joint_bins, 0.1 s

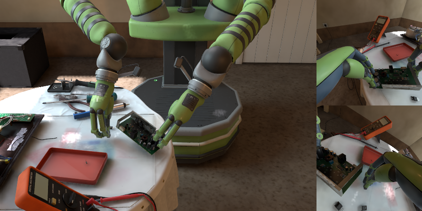R joints 29 72 51 77 -117 57 77, 820 -244 30, 1 -1 -100, 95 -32 2, 0, tips 15 33 146, 23 43 143, 6 44 144. L joints 3 87 45 40 -51 32 19, 868 -78 58, -11 -48 -87, -98 21 1, 24, tips 15 -20 147, 24 -56 146, 6 -61 143. Torso joints 276. Camera 1600 -34 604, -85 -6 -52, -6 100 -2

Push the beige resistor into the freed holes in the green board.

129 127 128 129 128 128 128 0 128 128 128 128 128 128 128 128 128 128 128 128 128 128 128 128 18 128 128 128 128 128 128 128 128 128 128
